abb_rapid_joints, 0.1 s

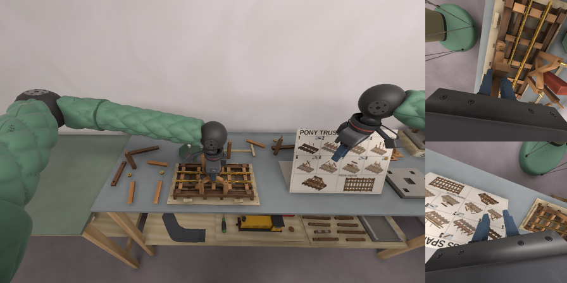R joints 117 82 -119 132 91 -86 16, 542 -428 1162, 0 0 -100, -54 84 0, 30. L joints 85 33 -100 129 78 -83 8, 529 6 1049, 0 -1 -100, 100 1 0, 17. Torso joints 830. Base. Head 1 43. Camera 145 -2 1594, 73 2 -69, 3 -100 0
T_ROB_R: MoveAbsJ [116.5,81.8,-118.8,131.5,90.6,-85.8,15.9], vmax, fine, tool0;
T_ROB_R: g_MoveTo 29.7;
T_ROB_L: MoveAbsJ [84.6,33.0,-99.8,128.6,77.9,-82.5,7.6], vmax, fine, tool0;
T_ROB_L: g_MoveTo 17.4;
Set_torso [830.5];
Set_base [0.0,0.0,0.0];
Set_head [1.4,43.0];

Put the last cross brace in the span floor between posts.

T_ROB_L: MoveAbsJ [84.7,32.7,-99.9,128.4,78.1,-82.9,7.7], vmax, fine, tool0;
T_ROB_L: g_MoveTo 0.4;
Set_head [1.3,42.9];
